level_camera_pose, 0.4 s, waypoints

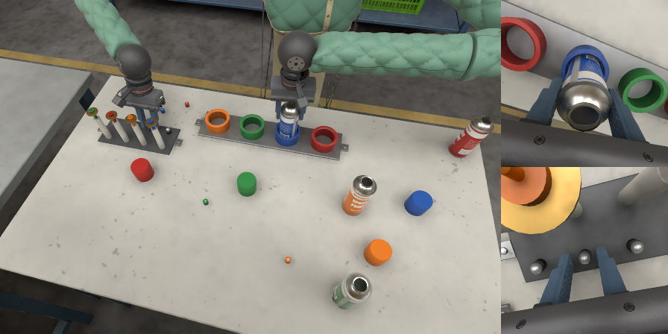R -334 735 620, -6 97 -22, -97 -1 24, 30. L 93 655 579, 0 100 0, -100 0 9, 53. Base. Camera 764, -2 85 53, 100 3 0
R416684405494597478403499524030 L523664395500600500400500509053 B500500500

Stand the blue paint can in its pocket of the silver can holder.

R416684405495597478403500524010 L523664395500600500400500509076
